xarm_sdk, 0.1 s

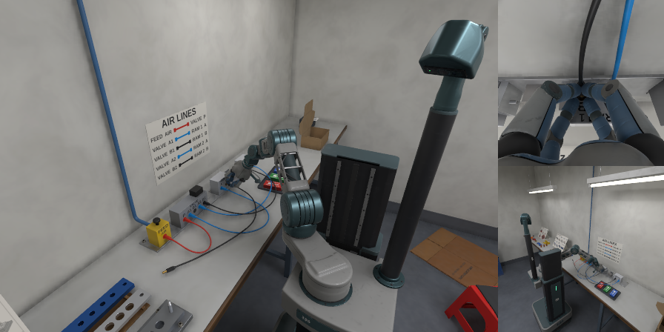R -367 -618 62, -1 -58 -81, 70 -58 41, 12, tips 0 -13 159, 14 0 159, 0 18 158, -17 0 158. Base. Camera 662 88 822, -76 -45 -47, -50 87 -1
arm.set_servo_cartesian([-367.1, -618.4, 62.2, 153.0, 24.4, 38.4])
arm.set_gripper_position(62)
arm.move_thumb(0.0, -12.7, 159.4)
arm.move_index(14.0, 0.0, 159.0)
arm.move_middle(0.0, 18.0, 157.7)
arm.move_ring(-17.3, 0.0, 157.6)
base.move(0.0, 0.0, 0.0)

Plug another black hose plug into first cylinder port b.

arm.set_servo_cartesian([-367.1, -625.2, 62.0, 153.0, 24.6, 38.3])
arm.set_gripper_position(0)
arm.move_thumb(0.0, 25.1, 132.1)
arm.move_index(-38.0, 0.0, 109.0)
arm.move_middle(0.0, 17.5, 158.0)
arm.move_ring(-18.1, 0.0, 158.2)
